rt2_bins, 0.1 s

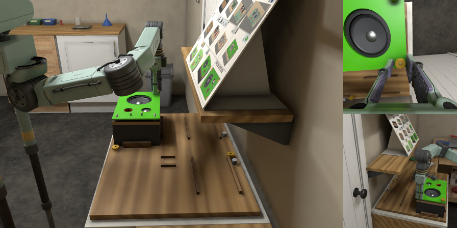R 639 237 155, 0 0 -100, 8 100 0, 31. Base. Camera 680 -913 590, 2 90 -44, 100 -2 0

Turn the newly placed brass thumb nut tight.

0 128 128 128 128 128 127 254 128 128 128
